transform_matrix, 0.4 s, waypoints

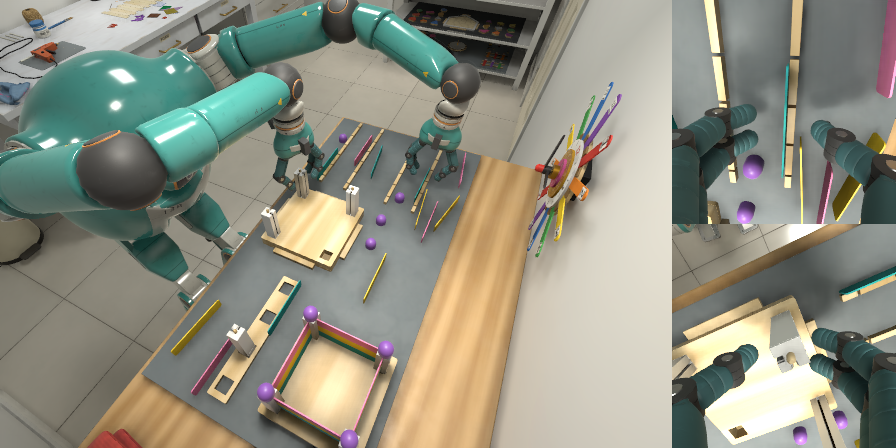R 399 141 100, 0 6 -100, 26 96 6, 41, tips 0 -29 145, 12 30 147, -12 28 147. L 630 344 61, -9 -1 -100, 99 6 -9, 42, tips 0 30 146, 12 -30 146, -12 -29 146. Camera 774 -295 651, -34 51 -79, 85 52 -3
right matrix: -0.964 0.265 0.002 0.399 0.264 0.962 0.062 0.141 0.015 0.061 -0.998 0.100; gripper: 0.041; thumb: 0.000 -0.029 0.145; index: 0.012 0.030 0.147; middle: -0.012 0.028 0.147
left matrix: -0.063 0.994 -0.086 0.630 0.998 0.062 -0.013 0.344 -0.008 -0.087 -0.996 0.061; gripper: 0.042; thumb: 0.000 0.030 0.146; index: 0.012 -0.030 0.146; middle: -0.012 -0.029 0.146

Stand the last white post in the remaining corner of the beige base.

right matrix: -0.964 0.265 0.002 0.399 0.264 0.962 0.062 0.141 0.015 0.061 -0.998 0.114; thumb: 0.000 -0.030 0.145; index: 0.012 0.029 0.147; middle: -0.012 0.028 0.146
left thumb: 0.000 0.031 0.146; index: 0.012 -0.029 0.147; middle: -0.012 -0.028 0.147
